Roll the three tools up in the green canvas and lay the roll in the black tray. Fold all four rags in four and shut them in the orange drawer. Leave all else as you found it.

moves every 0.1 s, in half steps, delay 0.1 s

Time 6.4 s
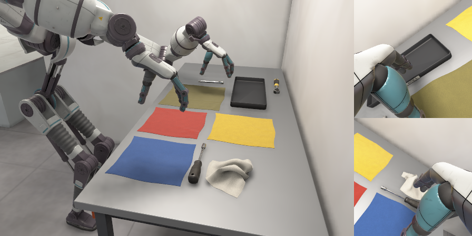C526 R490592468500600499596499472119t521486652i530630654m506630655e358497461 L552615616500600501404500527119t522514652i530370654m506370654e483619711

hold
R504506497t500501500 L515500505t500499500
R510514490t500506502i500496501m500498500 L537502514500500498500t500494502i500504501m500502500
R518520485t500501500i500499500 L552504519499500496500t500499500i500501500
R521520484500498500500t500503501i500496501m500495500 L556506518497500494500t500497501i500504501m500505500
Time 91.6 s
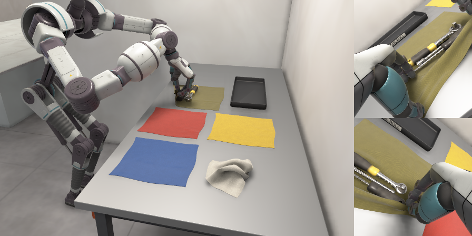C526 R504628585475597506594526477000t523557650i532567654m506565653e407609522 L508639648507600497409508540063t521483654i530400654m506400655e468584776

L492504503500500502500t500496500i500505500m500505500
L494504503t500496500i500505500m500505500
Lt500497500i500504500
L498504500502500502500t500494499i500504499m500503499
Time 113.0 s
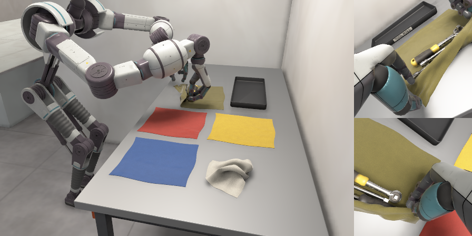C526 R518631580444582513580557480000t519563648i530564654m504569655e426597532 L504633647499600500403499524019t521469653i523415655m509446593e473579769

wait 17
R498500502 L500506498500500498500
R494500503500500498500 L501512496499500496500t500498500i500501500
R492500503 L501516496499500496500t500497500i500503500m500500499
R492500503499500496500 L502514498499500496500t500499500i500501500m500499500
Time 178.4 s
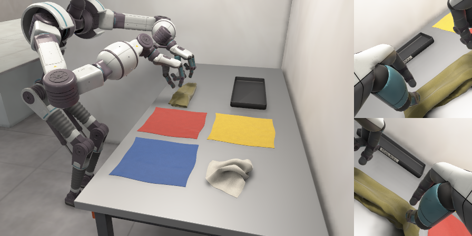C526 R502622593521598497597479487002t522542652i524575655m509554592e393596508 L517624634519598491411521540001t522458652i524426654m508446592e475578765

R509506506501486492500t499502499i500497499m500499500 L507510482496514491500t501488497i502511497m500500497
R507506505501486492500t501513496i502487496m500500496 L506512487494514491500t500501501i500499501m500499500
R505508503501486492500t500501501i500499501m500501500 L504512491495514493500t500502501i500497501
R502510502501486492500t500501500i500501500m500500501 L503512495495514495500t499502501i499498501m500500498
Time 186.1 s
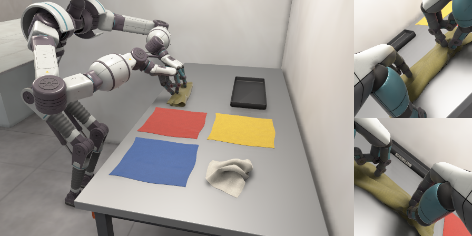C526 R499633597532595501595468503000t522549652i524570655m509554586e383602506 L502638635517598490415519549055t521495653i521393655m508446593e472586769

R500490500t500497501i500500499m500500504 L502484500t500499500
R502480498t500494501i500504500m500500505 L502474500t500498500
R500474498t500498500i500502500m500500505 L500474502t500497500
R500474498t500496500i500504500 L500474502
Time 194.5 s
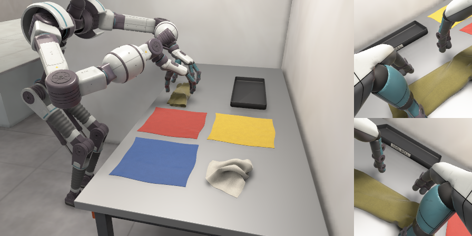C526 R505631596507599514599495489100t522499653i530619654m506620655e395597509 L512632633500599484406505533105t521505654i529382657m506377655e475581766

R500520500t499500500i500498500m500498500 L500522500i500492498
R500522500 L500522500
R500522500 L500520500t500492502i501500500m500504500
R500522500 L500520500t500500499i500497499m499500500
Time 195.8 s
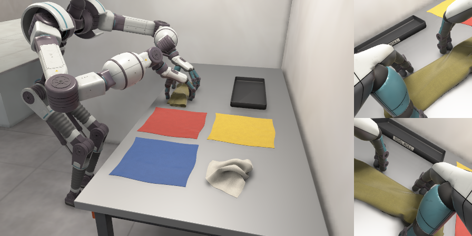C526 R505639596506599514599495490098t521499653i530617655m506618655e393602510 L513640633500599483406505533102t522503653i530381655m506381655e473586766

R504500499t501514501i500492501m500496500 L508502497t500486501i500509501m500504500
Rt501517500i500490500m500494500 L506502497t500481501i500512501m500506500
Rt500514500i500491500m500494500 L506504497m500505500
R502502500t500515498i500490499m500492499 L506504497t500486499i500508499m500507499
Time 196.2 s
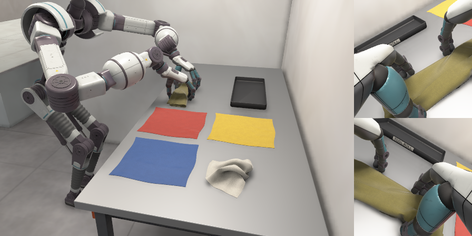C526 R506639596506599514599495490073t522515654i530606656m506612655e394602510 L514640632499599484406505533079t522489654i530391656m506386655e474585765

Ri500492499m500492499 L506504497t500490499i500506499m500507499
Rt500504499i500496499m500496499 L506504497t501487498i500509499m500509500
R502502500t499496500i500499500m500496500 L506504499t501487498i500511499m500511500
R502502500t499490500i500504500m500499500 Lt500491499i500509499
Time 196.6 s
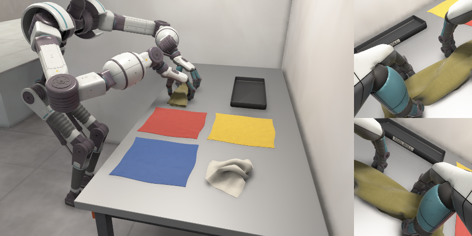C526 R506639596507599514599495489064t523520653i530601655m506607654e394602510 L515640632499599484406505533060t522478653i530399655m506396654e474585765

Rt498494500i500502500m500496501 L504502499t500494499m500506500
Rt498494500i500502500m500498501 L504502497t499498499i500505499m500501500
Rt499499500i500499500 L504502497t499501500i500503500
R502502500t500502500 L504502499t499504500i500501500
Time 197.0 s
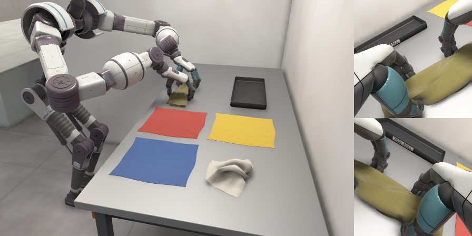C526 R506639596507599514599495489071t522512653i530604655m506605655e394602510 L515640632500599484406505533056t522478653i530401654m506402654e474586764

Rt500506500i500497500m500498500 Lt499504500
Rt500510500i500495500m500497499 Lt499504500
Rt500513499i500493499m500496499 Lt499500500i500502500m500501500
Rt501517498i500491499m500493499 Lt500497500
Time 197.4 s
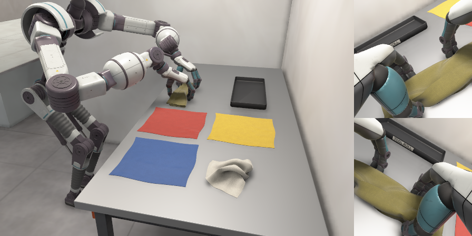C526 R506639596506599514599495490065t522516653i530600655m506604655e394602510 L516640632500599484406505533060t522482653i530401655m506402654e474586764

Rt501513498i500494499m500494499 Lt500489500i500507500m500503500
Rt500509499i500496500 Lt501482498i500512499m500505499
Rt499506500i500497500 Lt501480497i500513498m500506499
Rt499507500i500496500 Lt501479497i500514498m500506499
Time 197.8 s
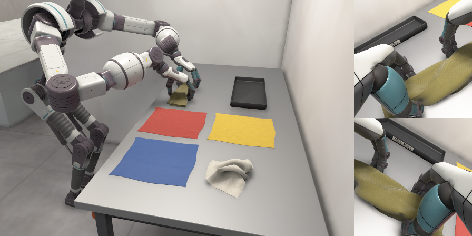C526 R506639596507599514599495489063t523518653i530599654m505604655e394602510 L516640632500599484406505533055t521479653i530402655m506404654e474586764

Rt500515498i500492499m501492499 Lt501478496i499515498m500506499
Rt500522497i500487499m501490499 Lm500506499
Li500516498
Rt500521497m500489499 Li500516498m500507499
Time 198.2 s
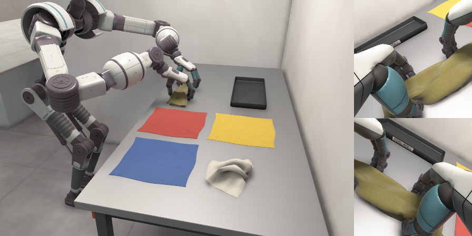C526 R506639596507599514599495489056t522523653i530596654m506601654e394602510 L516639632500599483406505533053t522477653i530403655m506405654e474585764

Rt501515497i500488498m500490499 Lt501480497i500515498m500507499
Rt500512497i500488498m500491499 Lt501483497i499514498m500506499
Rt501512498 Lm500507499
Rt500511498i499489498m500492499 Lt500483496i500515497m500507499
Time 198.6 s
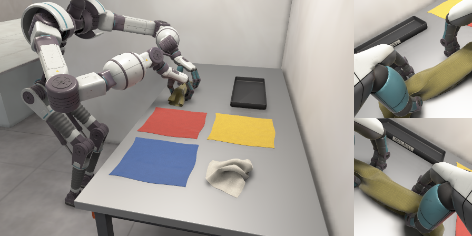C526 R506639596507599514599495490031t523538651i530587654m506591654e394602510 L516640632500599483406505533041t523470652i530408654m506409654e474585764

Li500515497
Rt501512497i499489498m500492498 Lt500482496
Rt501513497i499488498m500491498 Lm500507499
hold
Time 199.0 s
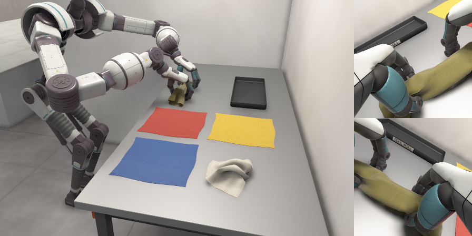C526 R506639596507599514599494490031t522537651i530586654m506591654e394602510 L516639632500599483406505533040t523470652i530408654m506410654e474585764

Rt501514497 Li499515497
Ri500488497 Lm500507498
Rm501491498 Lt500481495
Rt501515496m501490497 Li500514498
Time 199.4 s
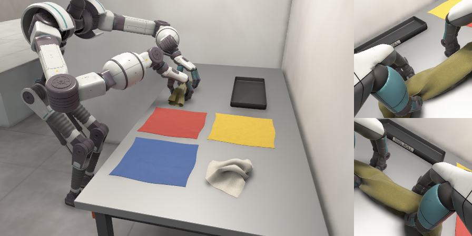C526 R506639596507599515599494490030t522537651i530586654m506591655e394602510 L516639631500599483406505533037t523469653i530410654m506412654e474585764

hold
Rm500490497
Ri499488498 Lt500486497i500512498m500504500
Lt500489498i499511498m500503500
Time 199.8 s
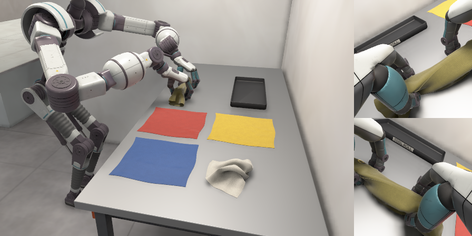C526 R506639596507599515599495490029t522536652i530584654m506588654e394602510 L516640632500599483406505533022t523459650i530416654m506417652e474586764

R500504500t502517496 Lm500503500
Ri499488497m500491498 Lt500488497i499512497m500504500
Li500513497
R500500500500500498500t502518495 L500494500500500498500t501487497
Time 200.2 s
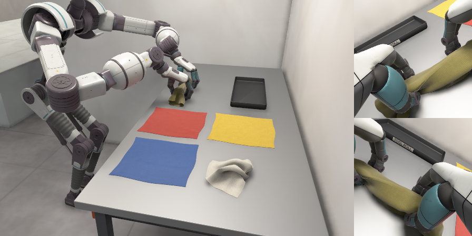C526 R506639596507599515599495490029t521536652i530583654m506587655e394602510 L516640632500599483406505533019t523458651i529417654m506420653e474586764

R500496500t502519495m500491498 L500488500i500514497m500504499
R500490498497500496500i500488497 L500486500499500496500t500487496
R500486498497500496500t502517495i500490497 L498484500499500494500t500486496i500515496m500505499
R498486500499500494500t502519495i500488497m501491497 L498484502i500515496
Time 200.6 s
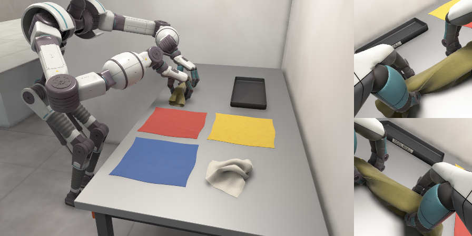C526 R506638596509599514599492490028t521536652i530582654m505587655e393602510 L516638631502599483406508532017t523457651i530418655m506422653e474585764

R498486500m501491497 L498484502497500496500t500486496
R498488500499500496500t502516496i499490498m501493498e499490496 L498484500497500494500i500514496m500502499
R500486500497500494500t502517495i499488497 L498486500
R498486500497500494500t502513497i499492498m500494498 L498486500499502496500
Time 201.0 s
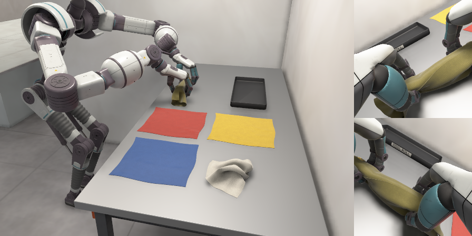C526 R506635596512598513599489490026t521537652i530581654m506584655e393601509 L516635632506598482406511532012t523455651i530419654m506424652e474585765

R498486500t502508499i500495499m500496499 L498486500499502496500t500487496m501502500
R500490500500500498500 L498490500
Rt502511497i500494498m500495498
Rt502514496i500493498m500494498 Li499515496
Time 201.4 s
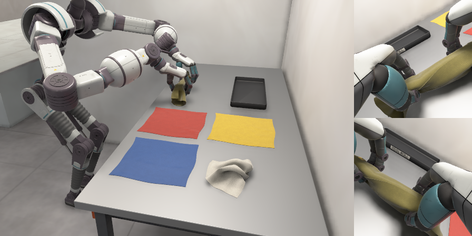C526 R506633596514598513599487490026t521536653i530580654m506584655e392600509 L516633632508598482406514532012t523454651i530419654m506425653e474585766

Rt502517496i500492498m500493498 Lm500503499
Rt502519495i500491498m500492498
Rt503521494i499489497m501492497
Rt503522494m501491497
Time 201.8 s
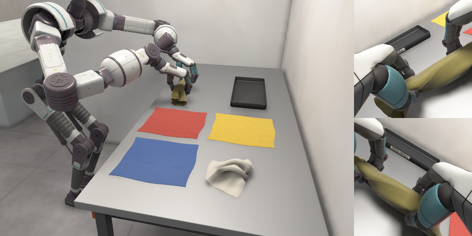C526 R506633596514598513599487490025t521536653i530579654m505584655e392600509 L516633632508598482406513532011t523454651i529419654m506425653e474585766

Ri499489497
hold
Ri500488497 Lt500487496
R498500500498500498500t503522493m500491497
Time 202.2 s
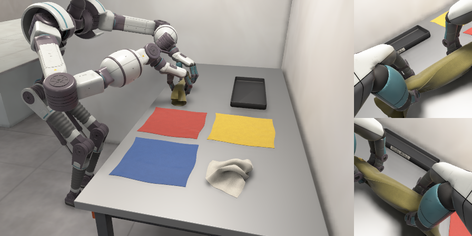C526 R506633596514598513599487490024t521536653i530579654m506583655e392600509 L516634632508598482406513532011t523454651i529419654m506425653e474585766

Rt503523493
hold
hold
Rm500491496
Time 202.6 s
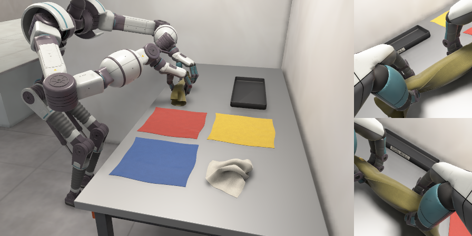C526 R506633596515598512599486490024t521536653i530578654m506583655e392600509 L516634632508598482406513532011t523454651i529420654m506425653e474585766

hold
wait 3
R498492500496500491500t502521495i500490498m501491497 L498490500496500491500t500488496
R496484501495500483500t501515496i500494499m501493498 L496482501494500481500t499495499i500510498m500500501e492502514
R494480503494500477500t500505499i500499501m501496499 L492478503494500477500t499505501i501504499m500497501e491504516
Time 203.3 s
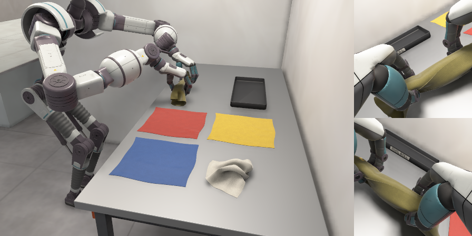C526 R506632596517598512598484490024t521536654i530578654m505583655e392601509 L516633631510598481407516532011t523454651i529420654m506425653e474585766

R494478503492500477500t500501499i500502501m500497499 L494476503494500477500t498509502i501501500m499495502e490506514
R494482501492500477500 L494482501492500477500t499508501e490512514
R496482501492500477500i500502500 L496482501492500477500t499505501
R496488501494500477500 L494488501494500477500m500499500
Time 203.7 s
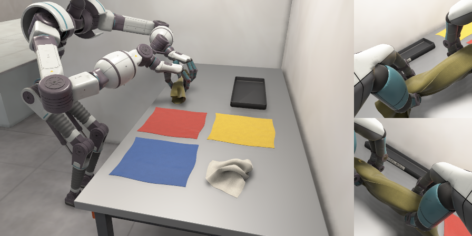C526 R506628596533594507594468491024t522535653i530579655m506581655e388602508 L516628632526594476411533531023t522464653i530420655m506421655e472586769

R496484501493500475500t500503500 L496486501493500475500
R494490501493500473500 L496490503493500473500t500498500
R494490501493500471500t500504499i499498499 L494492503491500473500t500496499
R496492501491500471500i499497499e474522501 L494494503491500471500t500495499i499502500e486526511
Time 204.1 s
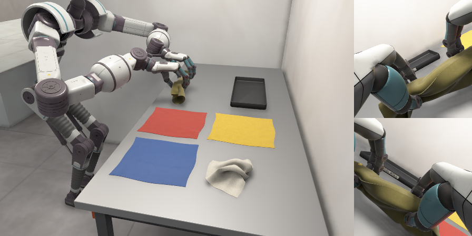C526 R506625596549587503587451493026t521534654i530582655m506580655e383606507 L516626632542586472418549529028t521468654i530420655m506420655e469591771

R496492501491500471500t500504499e476522502 L496494501491500471500t500494499
R496494501493500471500t500505499i500496499e474526505 L496494501493500471500t500494499
R494494501492500469500 L494494501493500471500t500493498i500502499
R496494501492500469500i500495499 L494494501490500469500t501493498m500501499
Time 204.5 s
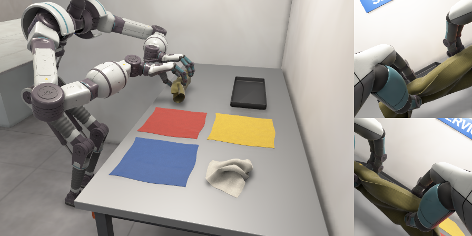C526 R506623596566576498575434497026t521534653i529582655m506580655e378611508 L515624632559574467430567525027t521467654i529419655m506419655e466597772

R496496503493500471500t500506499 L496494501490500469500i500503499
R496496501493500471500i500495499e478530512 L498496500491500471500t501493499
R496496501490502469500i500495499 L498498500491500471500t501495499
R496498501490500469500t500507499i500494499 L498498500491500471500t501493499i500505499m500503499e489524498
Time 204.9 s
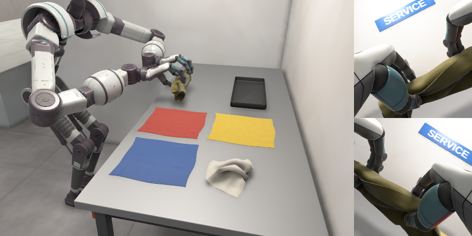C526 R506621596580560494560420501026t521534653i529581655m506580655e372618510 L515622632573558463445581521026t521466653i530419655m505419655e463604773

R498498500492500469500 L498498500493500471500t501490498i500507498m500504499
R498498500493500471500t500508499 L498498500492500469500
R498502502491500471500i500493498e485528517 L498504502490500469500
R498502500490500469500t500509498 L498502502491500471500t501491498i500505499
